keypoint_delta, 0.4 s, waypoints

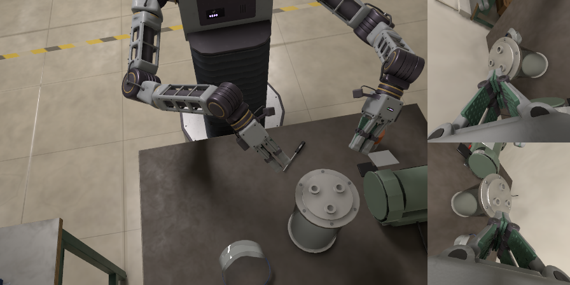R 104 889 460, 62 62 -49, 8 -67 -74, 0. L 324 880 496, -44 62 -65, -15 67 73, 0. Camera 1294, -8 86 51, 100 9 0

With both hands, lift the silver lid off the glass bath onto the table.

R517505498493504496495497490 L496503485504504502503504502
